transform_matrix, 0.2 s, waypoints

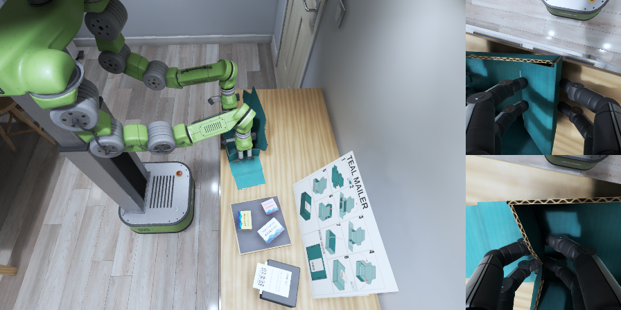R 552 -102 866, 2 -6 -100, -20 98 -6, 0, tips 18 -9 146, 18 4 145, -18 5 145, -18 -8 146. L 502 70 892, 5 -26 -97, -19 95 -26, 41, tips 19 28 147, 18 -29 146, -18 -29 147, -18 28 147. Base. Camera 495 -696 1867, 1 51 -86, 100 -3 -1
right matrix: -0.980 -0.200 0.018 0.552 -0.200 0.978 -0.056 -0.102 -0.006 -0.058 -0.998 0.866; gripper: 0.000; thumb: 0.018 -0.009 0.146; index: 0.018 0.004 0.145; middle: -0.018 0.005 0.145; ring: -0.018 -0.008 0.146
left matrix: -0.981 -0.190 0.047 0.502 -0.196 0.947 -0.257 0.070 0.004 -0.261 -0.965 0.892; gripper: 0.041; thumb: 0.019 0.028 0.147; index: 0.018 -0.029 0.146; middle: -0.018 -0.029 0.147; ring: -0.018 0.028 0.147
base: 0.000 0.000 0.000

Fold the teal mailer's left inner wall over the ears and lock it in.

right matrix: -0.982 -0.190 0.014 0.548 -0.191 0.980 -0.051 -0.101 -0.004 -0.052 -0.999 0.854; thumb: 0.018 0.017 0.131; index: 0.018 -0.030 0.121; middle: -0.018 -0.028 0.122; ring: -0.018 0.028 0.122
left matrix: -0.981 -0.191 0.045 0.503 -0.196 0.946 -0.258 0.070 0.007 -0.262 -0.965 0.890; gripper: 0.035; thumb: 0.019 0.023 0.146; index: 0.018 -0.023 0.145; middle: -0.018 -0.021 0.145; ring: -0.018 0.021 0.146
